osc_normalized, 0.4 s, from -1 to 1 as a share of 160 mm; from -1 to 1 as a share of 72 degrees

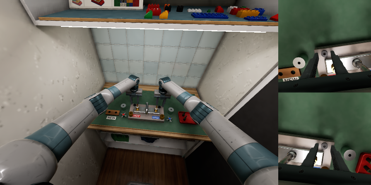R 748 -118 80, 0 0 -100, -1 -100 0, 42. L 751 105 79, 0 0 -100, -1 -100 0, 42. Base. Camera 140 8 820, 71 7 -70, 9 -100 0

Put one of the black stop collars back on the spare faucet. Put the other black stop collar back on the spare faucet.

[0.001, 0.004, -0.080, 0.000, 0.000, 0.000, 0.34, 0.001, 0.000, -0.080, 0.000, 0.000, 0.000, 0.34, 0.000, 0.000, 0.000]
